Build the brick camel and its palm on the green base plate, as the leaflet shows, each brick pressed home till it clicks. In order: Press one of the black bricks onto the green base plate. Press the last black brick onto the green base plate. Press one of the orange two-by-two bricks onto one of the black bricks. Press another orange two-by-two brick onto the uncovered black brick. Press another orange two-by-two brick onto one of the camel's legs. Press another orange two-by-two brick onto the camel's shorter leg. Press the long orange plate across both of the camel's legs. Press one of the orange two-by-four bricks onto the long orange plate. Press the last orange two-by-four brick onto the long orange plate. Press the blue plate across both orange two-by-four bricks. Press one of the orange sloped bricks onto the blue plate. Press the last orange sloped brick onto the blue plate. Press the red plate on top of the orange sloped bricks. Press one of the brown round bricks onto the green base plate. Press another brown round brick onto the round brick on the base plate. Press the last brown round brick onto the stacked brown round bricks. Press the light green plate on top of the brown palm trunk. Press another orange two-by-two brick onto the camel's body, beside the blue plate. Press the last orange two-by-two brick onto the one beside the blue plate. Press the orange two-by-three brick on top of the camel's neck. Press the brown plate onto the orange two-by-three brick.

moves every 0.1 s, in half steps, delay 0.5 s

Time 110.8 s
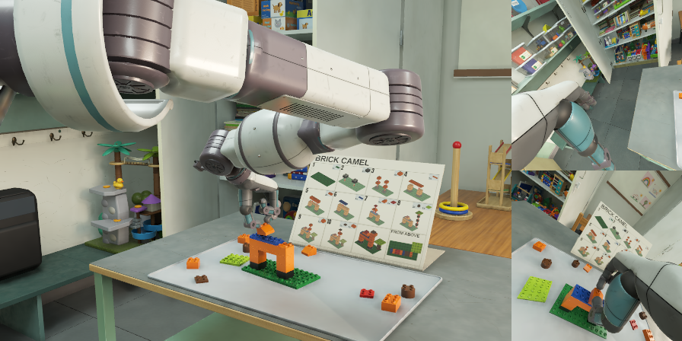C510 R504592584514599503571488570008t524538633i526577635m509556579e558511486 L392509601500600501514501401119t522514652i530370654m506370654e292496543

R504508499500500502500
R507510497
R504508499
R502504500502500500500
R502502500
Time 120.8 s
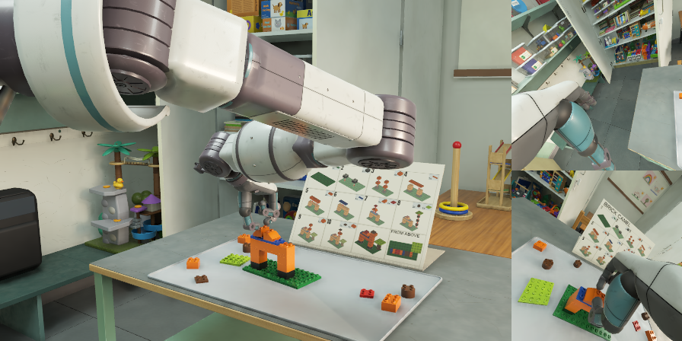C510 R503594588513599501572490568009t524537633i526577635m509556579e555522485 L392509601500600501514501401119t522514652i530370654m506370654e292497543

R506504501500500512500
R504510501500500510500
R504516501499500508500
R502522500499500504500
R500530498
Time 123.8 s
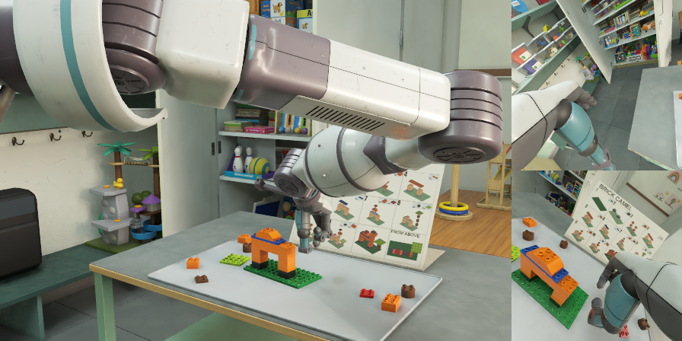C510 R536604567502600503552496585012t524535633i526581635m509554592e574513449 L392509601500600501514501401119t522514652i530370654m506370654e292496543

R554544464502488502500
R530538478500492502500
R514528490
R502516500
hold
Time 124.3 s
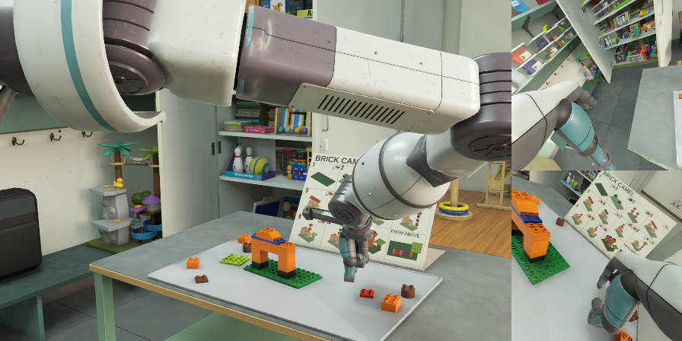C510 R558616553502600504535496594012t524535633i526581635m509554593e579508430 L392509601500600501514501401119t522514652i530370654m506370654e292496543

hold
hold
Rt500503500i500497500
Rt500505500i500495500
hold
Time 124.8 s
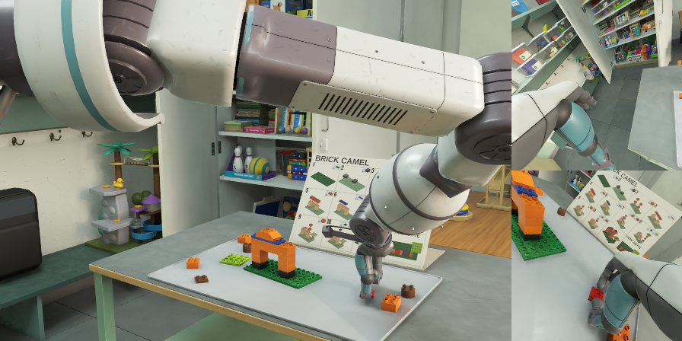C510 R563623549501600504530496595012t524535633i526581635m509554593e579508427 L392509601500600501514501401119t522514652i530370654m506370654e292496543

Ri500495500
Rt500500499i500498499
Rt501502498i501496498m500500497
Rt501504497i501496497m500499496
Rt500502499i500498499
R498496500t500504499i500497499m500500496
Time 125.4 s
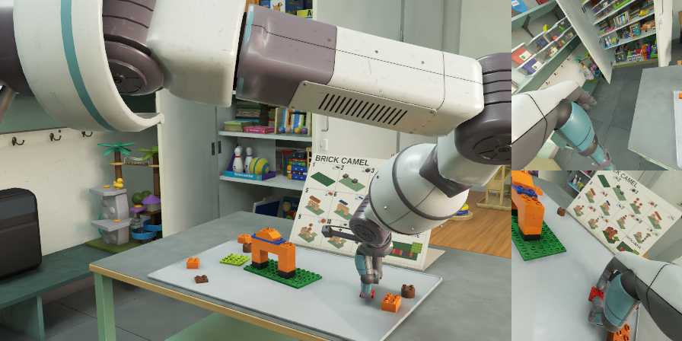C510 R563623549501600504530496595006t524539633i526577635m509554593e579508427 L392509601500600501514501401119t522514652i530370654m506370654e292496543

R498490502m500500496e502490502
R491480507500502500500m500500496
R477470517500506500500i501496499m500500496
R453462527500510498500
R433452542501516496500m500500496
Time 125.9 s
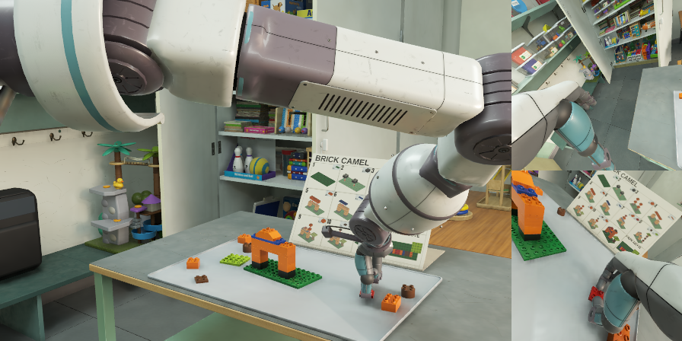C510 R563623549501600504530496595006t524538633i526576635m509553588e579508427 L392509601500600501514501401119t522514652i530370654m506370654e292497543

R417446554503520494500t501504499m500501497
R410446559503522494500t501505499i501495498e488520567
R410446557501522494500t501506498i501494497m500501498e484518577
R410444557501522494500m500501498e479520584
R410444557501522494500t501507497i501493497e472522589
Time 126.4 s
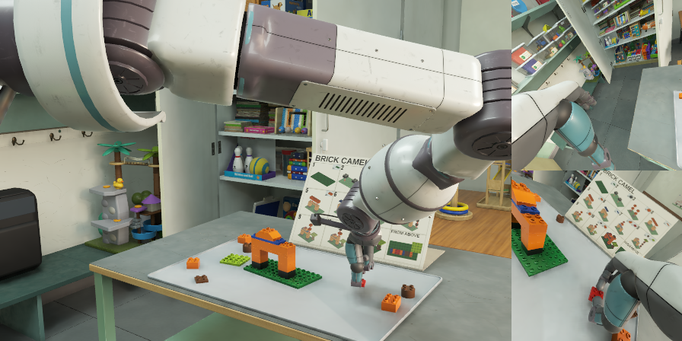C510 R555615554502600504537495593006t524539633i527576636m509554582e579508431 L392509601500600501514501401119t522514652i530370654m506370654e292496543

R411448555499520496500e467524594
R410448557499520496500t501508497i501492497e460522601
R408450559499522494500e453522608
R412460557501520494500e448522605
R421476551501518494500e445522595
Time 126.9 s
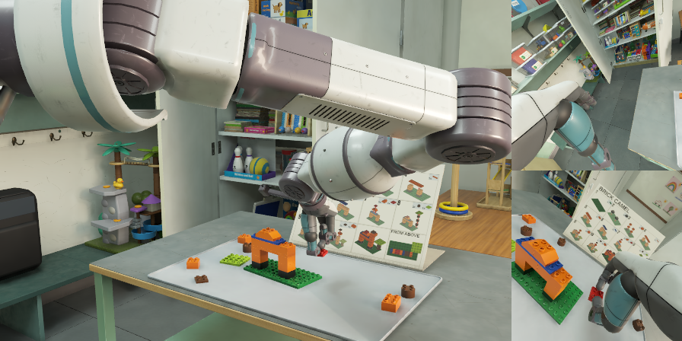C510 R533600568508600505554492584007t524539633i527576636m509555579e574513449 L392509601500600501514501401119t522514652i530370654m506370654e292496543

R440496537499514496500e450522573
R460508526499510496500e462518553
R478516513500506498500
R491512505t501505498i501494497
Rt501503499i501496498
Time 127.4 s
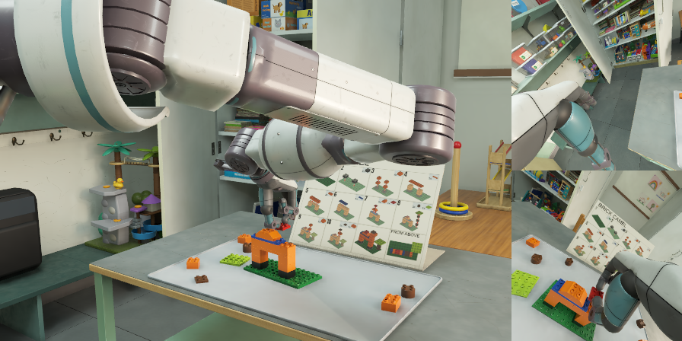C510 R513590581512599504566489574006t524539634i526576636m509556579e565518470 L392509601500600501514501401119t522514652i530370654m506370654e292497543

Rm500500502
hold
R500502502m500500502
R501504504500498498500
R503506505501498496500
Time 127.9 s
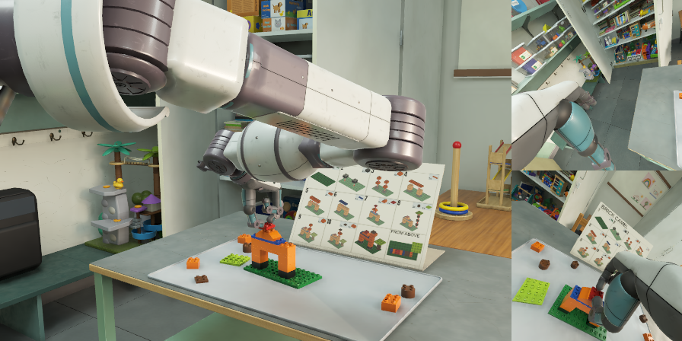C510 R505591586514599503571488570006t524539634i526576636m509556579e557522481 L392509601500600501514501401119t522514652i530370654m506370654e292497543

R504506503
hold
R504502499
R506502499502500502500
R506502499501500508500
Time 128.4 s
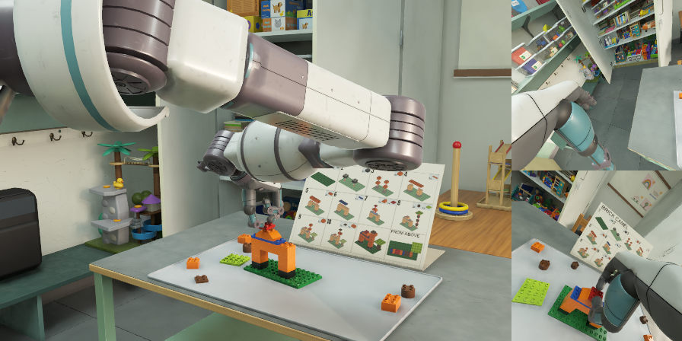C510 R506592586515599503570487570007t525538634i527576636m509556581e557522482 L392509601500600501514501401119t522514652i530370654m506370654e292496543

R506502501500500512500
R506504501500500512500
R504506501500500510500
R502512498498500510500t500504498m500500501
R502518498t500505498i501495497m500499500
